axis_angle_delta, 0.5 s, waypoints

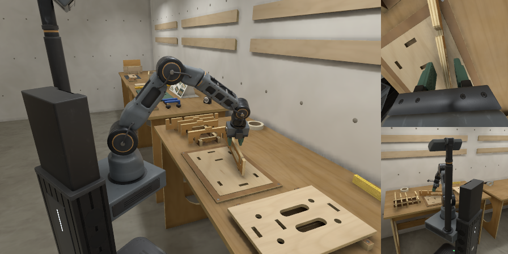R 482 -265 100, 24 21 -95, 66 -75 0, 40. Base. Camera -435 -729 563, 73 58 -36, 62 -78 0

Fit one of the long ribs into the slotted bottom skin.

position: 0.6 0.5 -2.5; gripper: 0.0
base: 0.0 0.0 0.0
